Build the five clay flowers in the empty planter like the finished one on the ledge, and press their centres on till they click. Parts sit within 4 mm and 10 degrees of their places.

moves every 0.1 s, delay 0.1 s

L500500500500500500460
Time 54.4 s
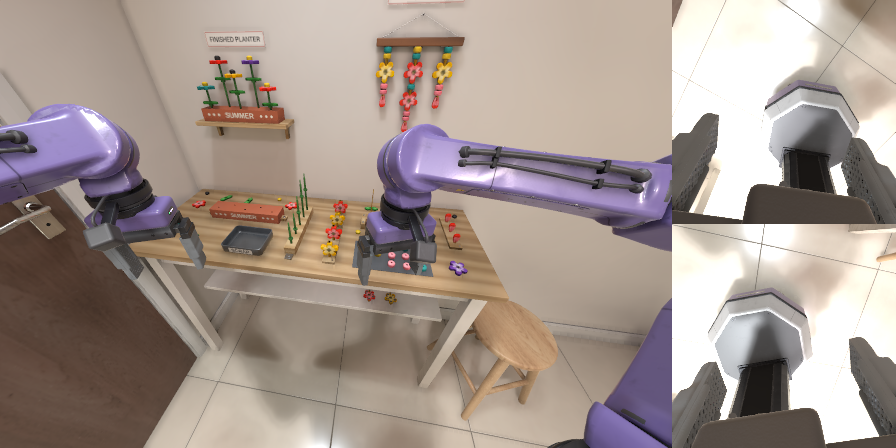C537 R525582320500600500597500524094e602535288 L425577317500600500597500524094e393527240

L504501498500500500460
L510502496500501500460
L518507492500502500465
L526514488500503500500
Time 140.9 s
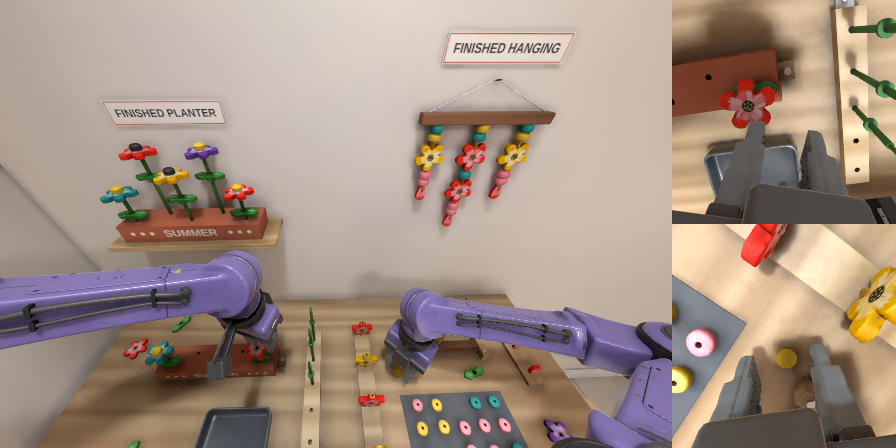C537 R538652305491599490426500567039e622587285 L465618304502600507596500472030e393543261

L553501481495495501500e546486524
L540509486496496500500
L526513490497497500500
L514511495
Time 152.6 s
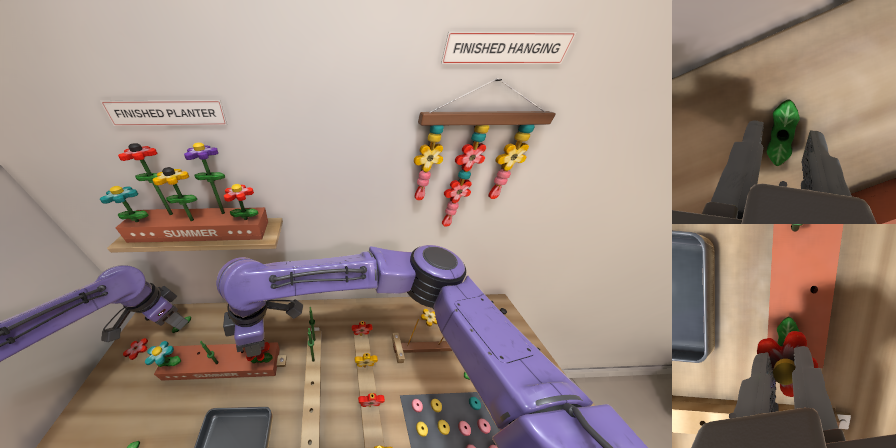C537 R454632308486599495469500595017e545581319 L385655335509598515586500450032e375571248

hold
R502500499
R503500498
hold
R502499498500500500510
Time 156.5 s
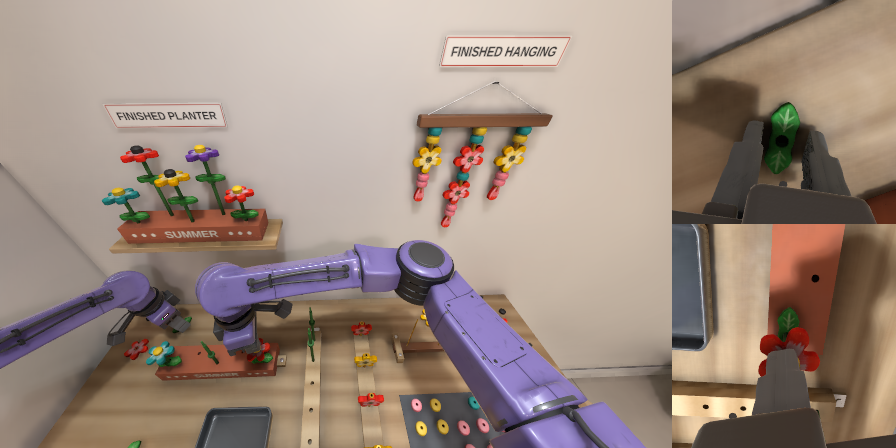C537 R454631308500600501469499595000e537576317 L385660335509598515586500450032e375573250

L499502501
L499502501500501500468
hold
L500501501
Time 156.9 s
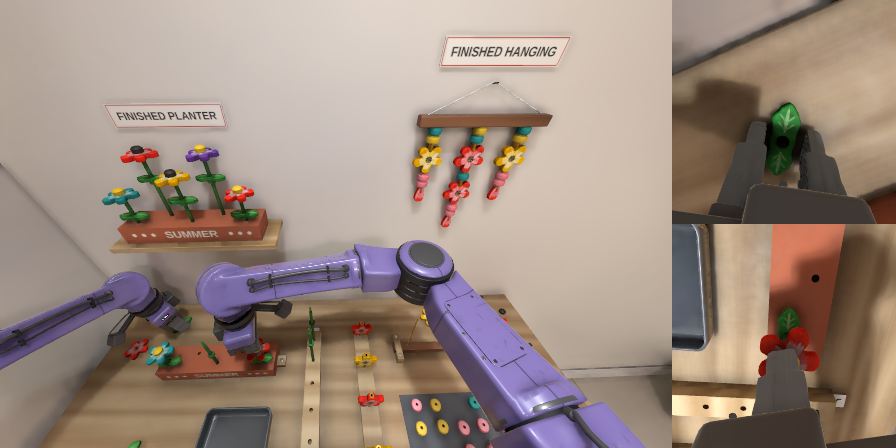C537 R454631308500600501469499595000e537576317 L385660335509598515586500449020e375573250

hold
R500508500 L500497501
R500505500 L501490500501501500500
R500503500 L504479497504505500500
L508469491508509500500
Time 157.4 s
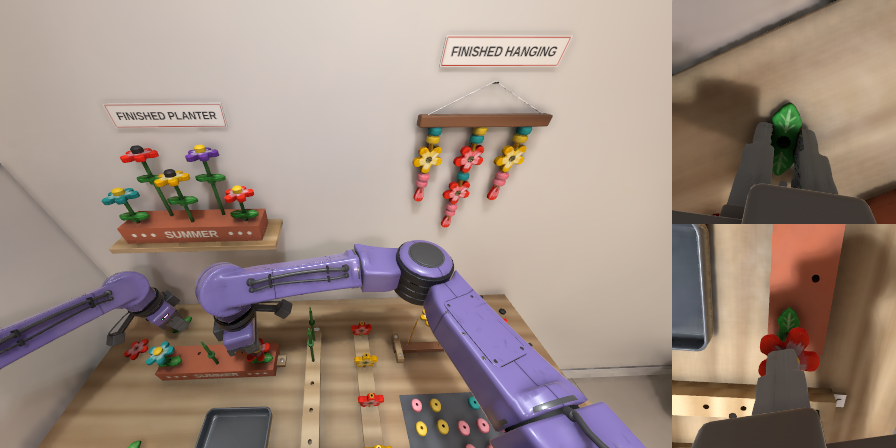C537 R454631307500600501469499595000e537576317 L385659335509598515586500449019e375572250

R501502500 L513460485511514501500
R501501499 L518454480512517502500
R501499500 L523449476510520503500e487499454
R500497500 L527445472506522503500e491499461
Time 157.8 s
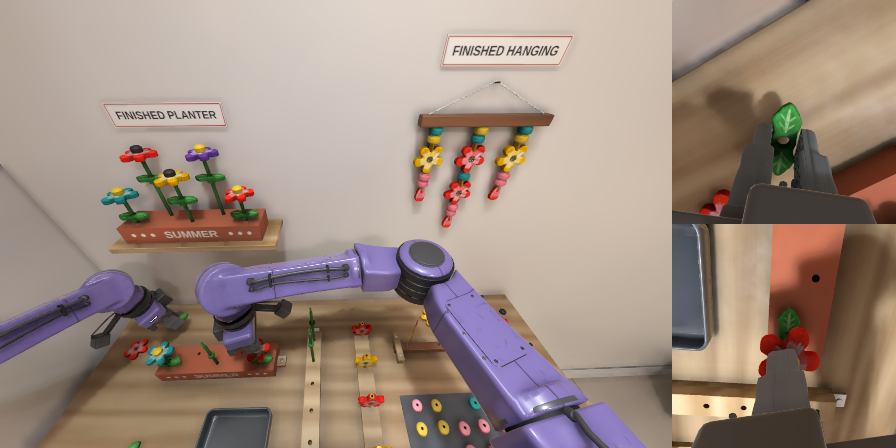C537 R454631307500600500469500595000e537576317 L389648331510596524579507439019e371569239

R500491500 L531445470501523504500
R501483500500500499500 L534446468496524504500
R505472499499500498500e501482499 L538450468493524504500
R511459498499500496500e502473498 L542455468490524504500
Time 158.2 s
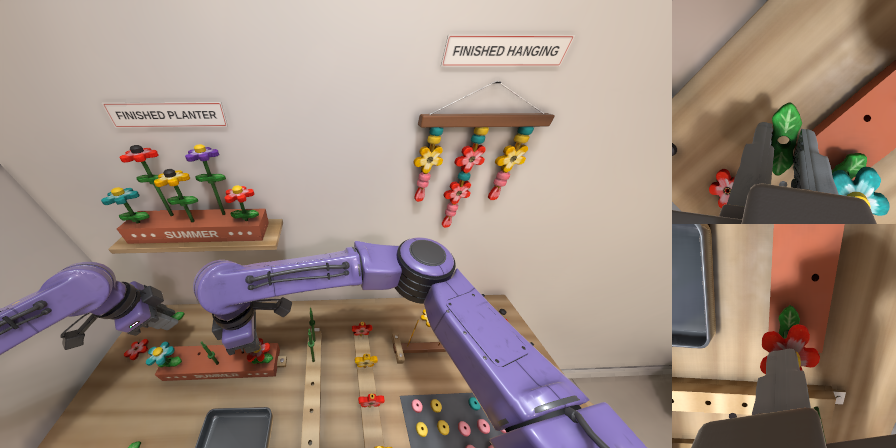C537 R454629307500600500469500595000e537574317 L398630322512596526561513422019e369569227

R521450496498500494540e509466498 L547461470489524503500
R533445494498500493540e519460498 L552467472489524502500
R547448491497500492540e530458498 L556474475490523501500
R557453490497500492527e540459497 L559482479492522500500
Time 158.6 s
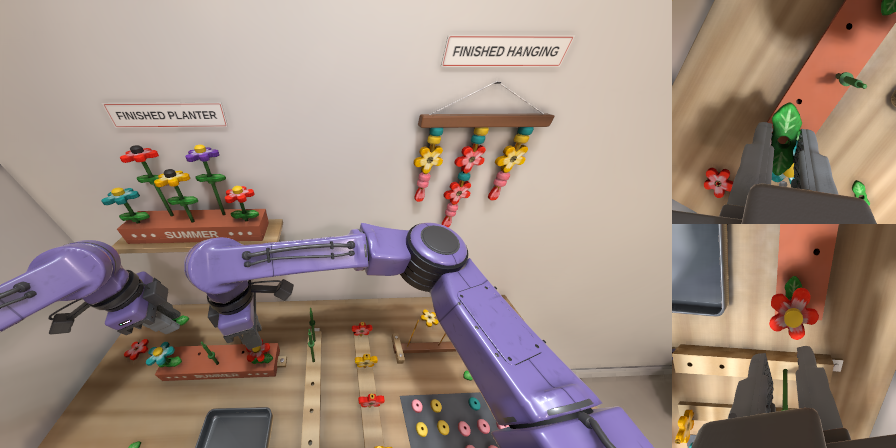C537 R459615306505600499469503595036e540565316 L412617313514598513539506408019e370563229

R565460489498501492500e548463496 L555494485495520499500
R569467489500503493500e554467493 L546508490498518499500
R572474489503506494500e560471490 L533518494499515498500
R573479489504509495500e563475486 L519521496500512498500
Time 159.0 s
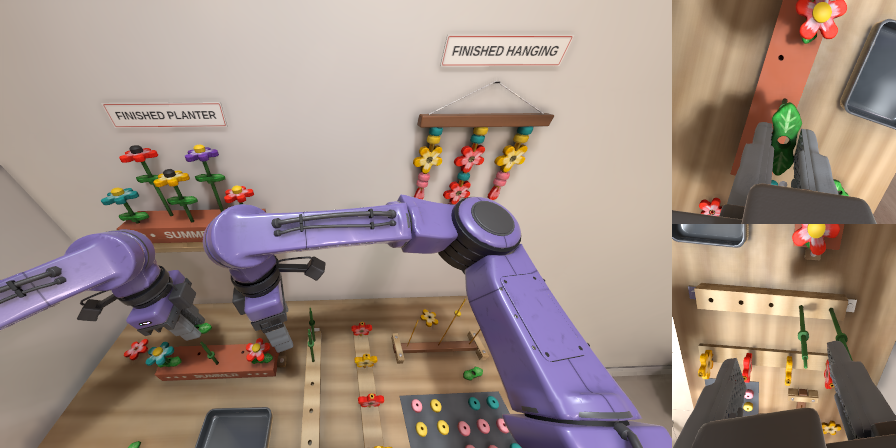C537 R478601303513599497471507595063e554552315 L429613307516599503517500401019e373557237

R574482489505510495500e566479482 L509518498500508499500
R574484490505511496500e568483477 L504512499
R575487491505511497500e570490473
R576492494505511499500e573500468
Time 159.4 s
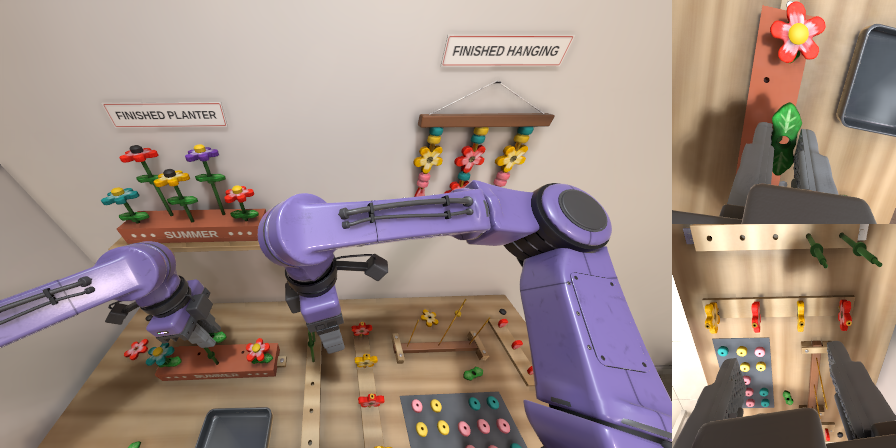C537 R501594300517599501480502598063e575545311 L434619307517599501506500400019e374559240

R575500500506511500500e574512465
R573509506506511501500e573524463 L500500500
R569520514506511501500e567535463
R563531522505511501500e559543464
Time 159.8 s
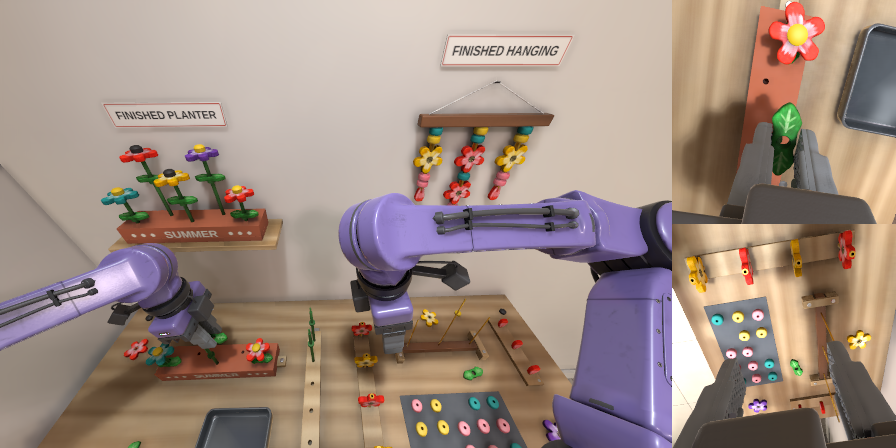C537 R525593300517598506492496600063e599547301 L434620307517599501505500400019e374559240

R555540528505511501500e551548466
R548547532504511502500e540550468
R543551535503511502500
R539554536502511503500
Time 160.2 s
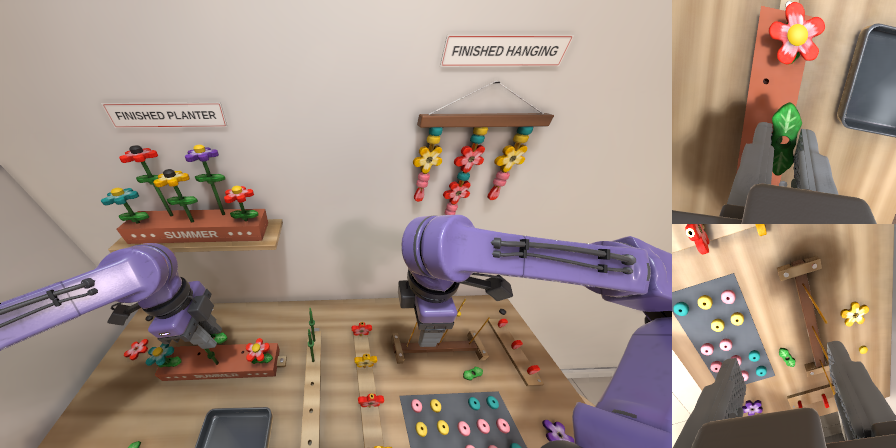C537 R543604309515598509504490599063e617562290 L434620307517599501505500400019e373559240

R536556537502511503500
R533557538501511503500
R532558539499512502500
R531559538497512502500
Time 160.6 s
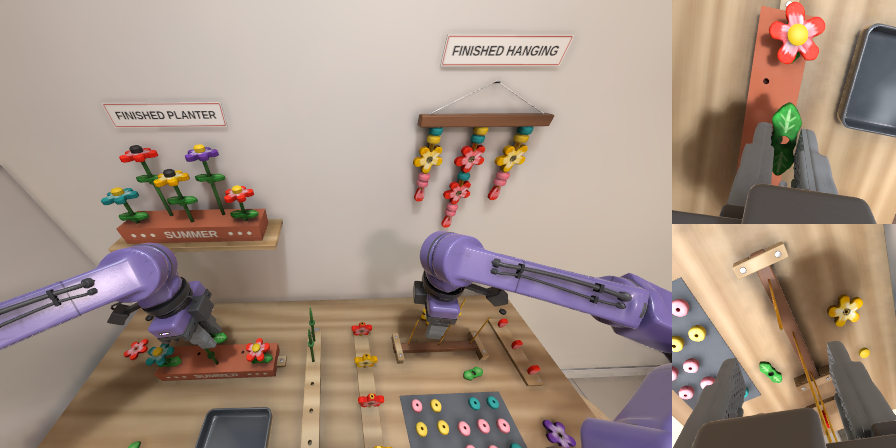C537 R554621320512599508517490598063e624573282 L434620307517599501505500400019e373559240

R530559538495512501500
R528559538495511500500
R526556535495510500500
R522550531496508500500
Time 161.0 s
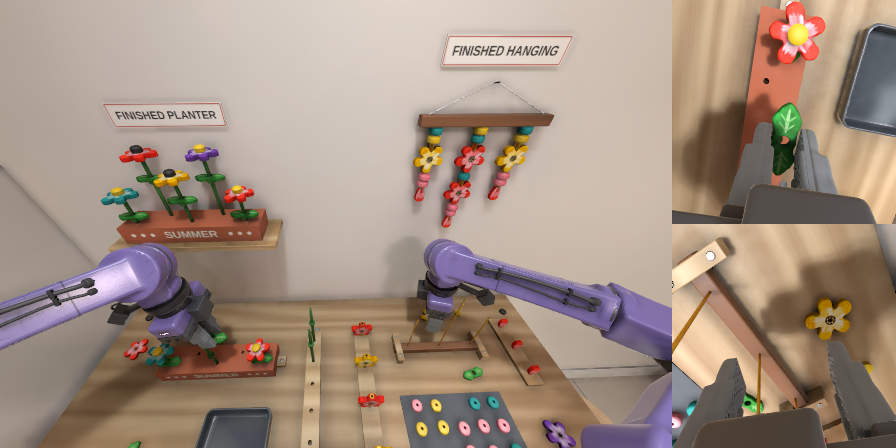C537 R563639333511599502530495595063e624577282 L434620307517599501505500400019e374559240

R517541524497506500500
R512530517498504500500
R508519511499502500500
hold
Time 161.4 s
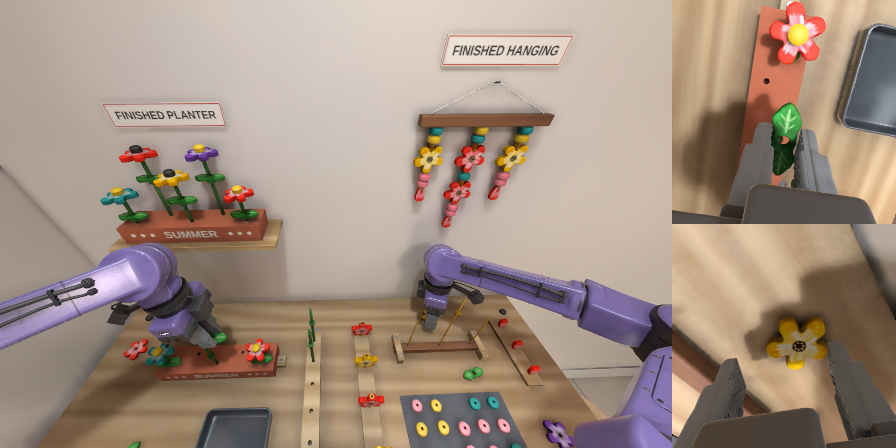C537 R569653341511599496537499593063e621578286 L434620307517599501505500400019e374559240

hold
hold
R500501500
hold
L498500500
